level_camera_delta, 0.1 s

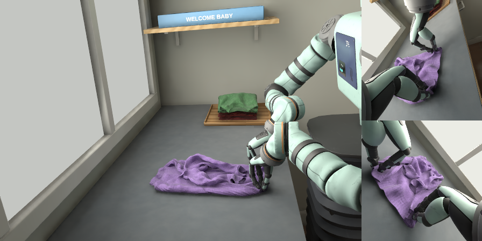R 207 491 935, 1 100 0, -99 1 11, 0, tips 12 27 104, 17 37 104, 6 38 105. L 186 488 808, 1 100 0, 55 0 -83, 0, tips 12 -30 105, 18 -41 105, 4 -41 107. Base. Camera 1290, -3 32 95, 100 9 0

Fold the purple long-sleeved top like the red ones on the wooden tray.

R508497499500500501500t502520493i498488494m498493496 L507497499500500501500t503474489i498515493m501509494 B456497500
